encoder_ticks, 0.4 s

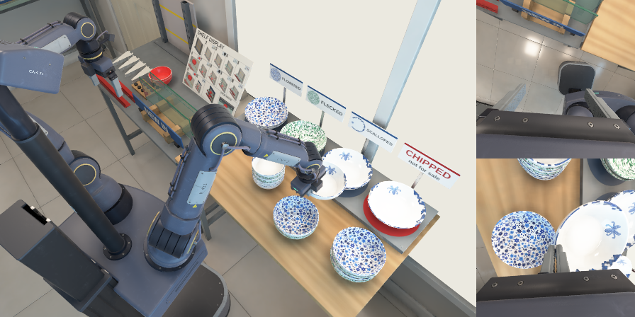R joints -13 28 -53 100 15 39 -118, 453 -426 158, 20 -5 -98, 95 -25 21, 3. L joints -5 -7 -3 97 -20 92 2, 330 307 383, 0 0 -100, 0 -100 0, 110. Torso joints 532. Base. Camera -150 -604 1084, 50 38 -78, 56 -83 -5
1895,2366,1450,3190,2213,2497,705,3,1988,1963,2018,3147,1816,3092,2074,110,532,0,0,2048

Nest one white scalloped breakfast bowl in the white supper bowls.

1995,2507,1520,2944,2267,2596,732,0,1987,1963,2019,3146,1817,3093,2074,110,532,0,0,2048
